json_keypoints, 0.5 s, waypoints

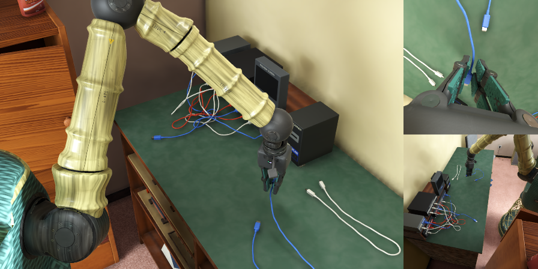R 372 -687 931, 11 -4 -99, 35 94 1, 14. Base. Camera -583 -614 1862, 78 11 -62, 11 -99 -3
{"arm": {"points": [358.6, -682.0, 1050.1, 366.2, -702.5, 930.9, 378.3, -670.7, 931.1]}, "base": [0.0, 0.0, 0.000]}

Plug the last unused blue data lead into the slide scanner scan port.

{"arm": {"points": [510.5, -672.7, 1013.5, 513.7, -690.8, 894.5, 528.9, -677.7, 894.6]}}
